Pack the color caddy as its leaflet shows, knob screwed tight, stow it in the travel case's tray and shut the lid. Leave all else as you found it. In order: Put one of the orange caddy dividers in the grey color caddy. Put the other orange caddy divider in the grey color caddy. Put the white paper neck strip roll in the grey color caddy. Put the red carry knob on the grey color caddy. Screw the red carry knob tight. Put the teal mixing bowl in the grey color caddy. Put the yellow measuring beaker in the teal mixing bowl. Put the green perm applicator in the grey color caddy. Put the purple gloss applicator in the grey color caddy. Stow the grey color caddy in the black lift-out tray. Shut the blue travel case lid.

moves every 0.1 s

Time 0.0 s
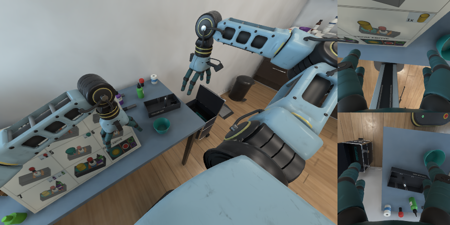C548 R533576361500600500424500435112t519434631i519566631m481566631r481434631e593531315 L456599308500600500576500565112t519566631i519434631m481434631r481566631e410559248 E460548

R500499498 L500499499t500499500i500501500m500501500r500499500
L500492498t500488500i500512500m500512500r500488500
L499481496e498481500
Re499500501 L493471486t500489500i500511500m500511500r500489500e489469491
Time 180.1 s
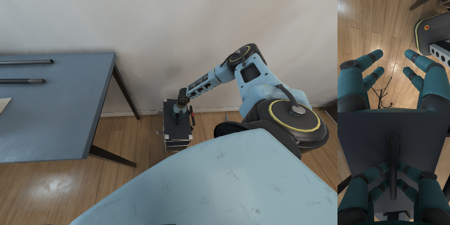C560 R517678347490600499599510506008t519487631i519512631m481512631r481487632e567562334 L381572207500600501596500527037t519526632i519474631m481474631r481526631e422536145 E468560

R493508499501500494500r500503499e489512500
R496506499501500496500r500504498e494510499
R497504499500500497500t500502499e496508499
R498502500500500498500i500499500e497507499
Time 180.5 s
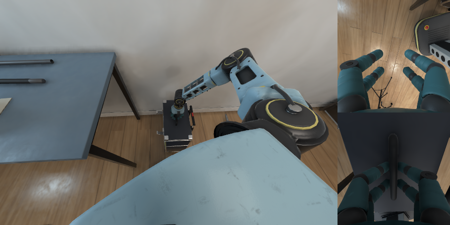C560 R515680347496600500600504506008t519488632i519512631m481512631r481488631e564566334 L381572207500600501596499527037t519526632i519474631m481474631r481526631e422536145 E468560

R499502500500500498500t500502499e500506498
Rt500502499e501506498
R500501499m500499499
R500501499500500499500m500498499e502506498
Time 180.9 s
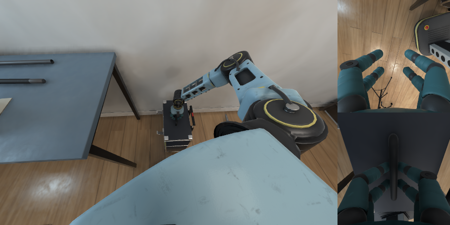C560 R515681347497600500600503506007t519489631i519512631m481512631r481488631e564568333 L381572207500600501596499527037t519526632i519474631m481474631r481526631e422536145 E468560

Ri500498499e502506498
R500501500500500499500
R500501500i500499499
R499501500501500499500
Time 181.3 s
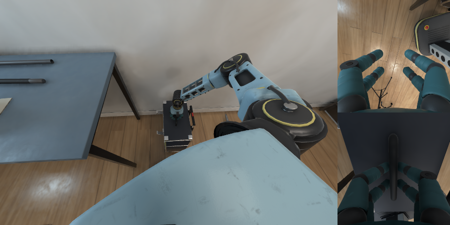C560 R515682347498600499600502506007t519489631i519512631m481512631r481488631e564569333 L381572207500600501596499527037t519526632i519474631m481474631r481526631e422536145 E468560

hold
R499500499500500499500i500499500r500504499
R500501499500500499500m500498500
R499501499
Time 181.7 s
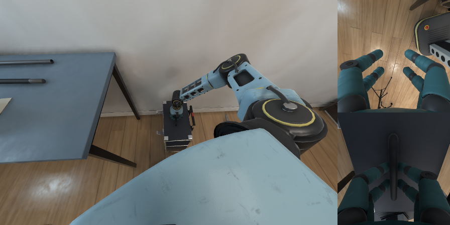C560 R514683347500600500600500506007t519489631i519512631m481512631r481488631e563570333 L381572207500600501596499527037t519526632i519474631m481474631r481526631e422536145 E468560

R499501500500500499500r500504498
Rt500501499
R500501500500500499500
R500501499r500502499
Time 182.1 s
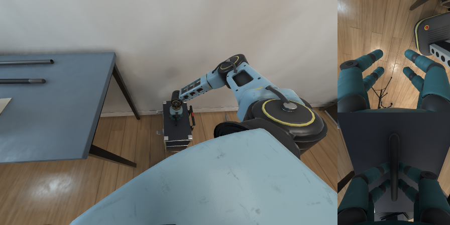C560 R514683347501600500600499506006t519489630i519512631m481512631r481490630e562570333 L381572207500600501596499527037t519526632i519474631m481474631r481526631e422536145 E468560

R500501499500500499500i500498499
Rt500499500m500498499
Rt500499501r500501500
Rm500498499
Ri500499500
hold
Rt500494500i500505500m500505499r500494500
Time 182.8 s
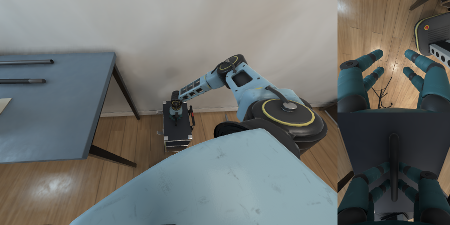C560 R514683347502600500600498506006t519488631i519511631m481511631r481490630e561571333 L381572207500600501596499527037t519526632i519474631m481474631r481526631e422536145 E468560

Rt500490500i500510500m500510499r500488500
Rt500491500i500511500m500512499
Rt500495500i500507500m500507500
Ri500503500m500503501r500497500
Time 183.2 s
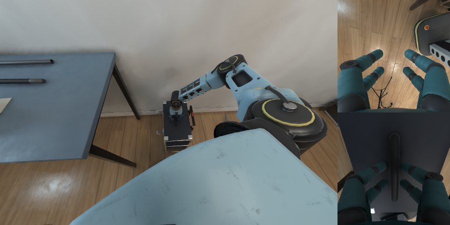C560 R514683347502600500600499506025t519479631i519521631m481521630r481479631e561571333 L381572207500600501596499527037t519526632i519474631m481474631r481526631e422536145 E468560

hold
R500498500
R500491500
R501482500501500501500t500494500i500506500m500506500r500494501
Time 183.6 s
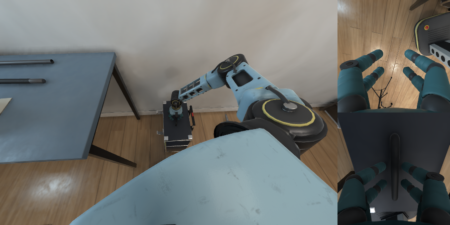C560 R514682347502600500600498506026t519479631i519521631m481521631r481479631e561570333 L381572207500600501596499527037t519526632i519474631m481474631r481526631e422536145 E468560

R501471500t500483500i500517500m500517500r500483501
R501463500m500516500
R500454499500500501500r500488500
R500447499
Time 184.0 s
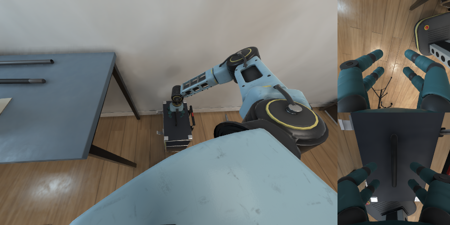C560 R514670347500600501600500506058t519463631i519537631m481537631r481463632e567564333 L381572207500600501596499527037t519526632i519474631m481474631r481526631e422536145 E468560

R500444499
R501447499
R501457499
R501467500
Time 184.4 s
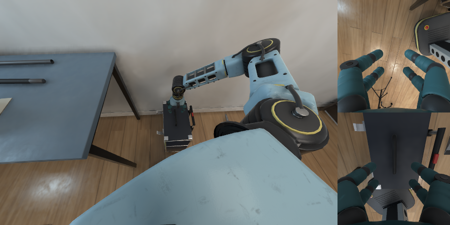C560 R514656347500600501600500506059t519462631i519538631m481538631r481462631e575557332 L381572207500600501596499527037t519526632i519474631m481474631r481526631e421536145 E468560

R500480500
hold
hold
hold
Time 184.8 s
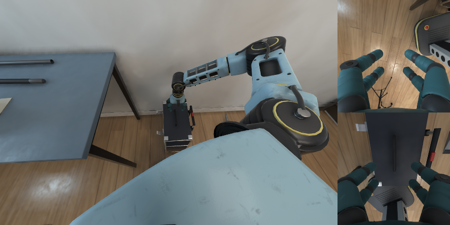C560 R514651347500600500600500506059t519462631i519538631m481538631r481462631e577555332 L381572207500600501596499527037t519526632i519474631m481474631r481526631e421536145 E468560

R501499499
hold
hold
hold
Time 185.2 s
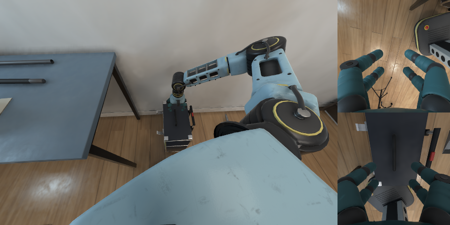C560 R514651347500600500600500506059t519462631i519538631m481538631r481462631e577555332 L381572207500600501596499527037t519526632i519474631m481474631r481526631e421536145 E468560

hold
hold
hold
hold
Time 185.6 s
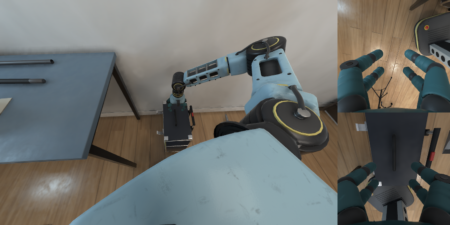C560 R514651347500600500600500506059t519462631i519538631m481538631r481462631e577555332 L381572207500600501596499527037t519526632i519474631m481474631r481526631e422536145 E468560

done
